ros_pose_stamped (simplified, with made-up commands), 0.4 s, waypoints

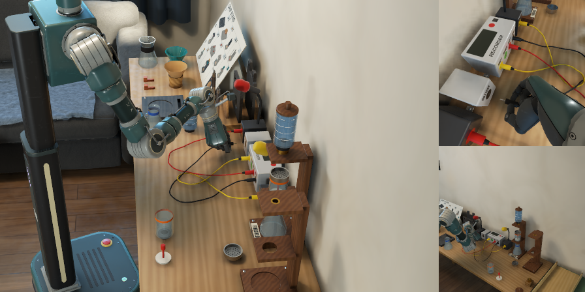R 552 -137 794, 55 16 -82, -32 -87 -38, 1, tips 18 34 106, 19 56 108, 6 45 63, -10 42 56, -22 41 51. Base. Camera -358 -1776 2175, 38 71 -59, 90 -44 4
pose: {position: {x: 0.5521, y: -0.1367, z: 0.7941}, orientation: {x: -0.930, y: 0.210, z: -0.263, w: 0.145}}
gripper: {position: 0.0008}
thumb: {thumb_x: 0.0182, thumb_y: 0.0343, thumb_z: 0.1060}
index: {index_x: 0.0185, index_y: 0.0557, index_z: 0.1083}
middle: {middle_x: 0.0063, middle_y: 0.0445, middle_z: 0.0628}
ring: {ring_x: -0.0098, ring_y: 0.0421, ring_z: 0.0561}
little: {little_x: -0.0218, little_y: 0.0414, little_z: 0.0514}
base: {forward: 0.0000, left: 0.0000, turn_left: 0.000}

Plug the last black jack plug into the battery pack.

pose: {position: {x: 0.5607, y: -0.1393, z: 0.7904}, orientation: {x: -0.928, y: 0.216, z: -0.266, w: 0.143}}
gripper: {position: 0.0002}
thumb: {thumb_x: 0.0185, thumb_y: 0.0404, thumb_z: 0.1028}
index: {index_x: 0.0200, index_y: 0.0484, index_z: 0.1041}
middle: {middle_x: 0.0063, middle_y: 0.0446, middle_z: 0.0627}
ring: {ring_x: -0.0098, ring_y: 0.0423, ring_z: 0.0558}
little: {little_x: -0.0214, little_y: 0.0414, little_z: 0.0515}
base: {forward: 0.0002, left: 0.0000, turn_left: 0.000}
